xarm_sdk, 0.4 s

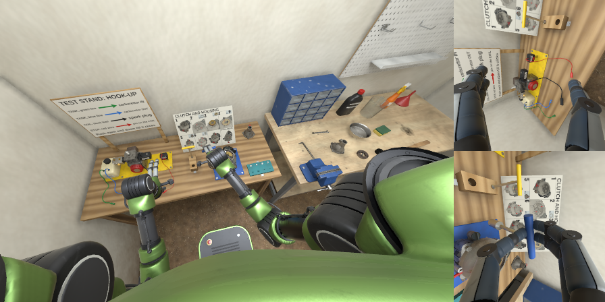R 573 2 1096, 85 21 -49, 48 8 87, 7, tips 0 -12 144, 12 13 146, -12 13 146. L 447 248 1147, 76 5 -64, -64 -5 -76, 126, tips 0 75 145, 12 -74 147, -12 -74 147. Base. Head -12 58. Camera 100 -14 1834, 52 -11 -85, -21 -98 0
right.set_servo_cartesian([573.1, 2.3, 1095.9, 119.1, -1.6, 102.9])
right.set_gripper_position(50)
right.move_thumb(0.0, -11.9, 144.5)
right.move_index(11.5, 12.8, 146.1)
right.move_middle(-11.5, 12.5, 146.2)
left.set_servo_cartesian([446.8, 247.5, 1146.8, -130.1, -0.1, -86.1])
left.set_gripper_position(850)
left.move_thumb(0.0, 75.2, 145.4)
left.move_index(11.5, -74.1, 146.5)
left.move_middle(-11.5, -74.1, 146.5)
base.move(0.0, 0.0, 0.0)
head.move(-11.9, 58.1)

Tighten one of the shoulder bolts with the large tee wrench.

right.set_servo_cartesian([543.5, -88.3, 1117.4, 108.3, 0.3, 109.3])
right.set_gripper_position(0)
right.move_thumb(0.0, 13.4, 130.6)
right.move_index(11.5, -8.0, 136.6)
right.move_middle(-11.5, -8.3, 136.6)
left.set_servo_cartesian([446.7, 247.5, 1146.9, -130.1, 0.0, -86.0])
base.move(0.1, 0.0, 0.0)
